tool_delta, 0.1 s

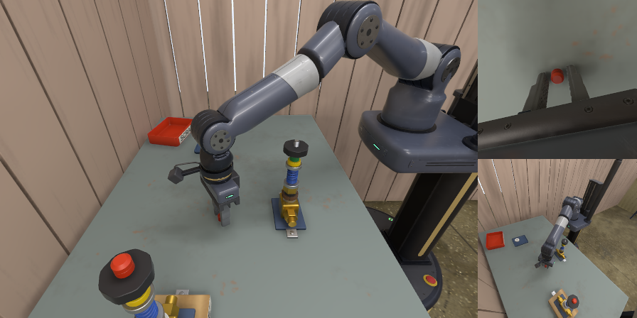R -52 431 395, 1 100 0, -47 1 88, 30. Base. Camera 444, -1 56 83, 100 3 0

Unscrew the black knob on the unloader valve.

R500500486500500501500 B500500500
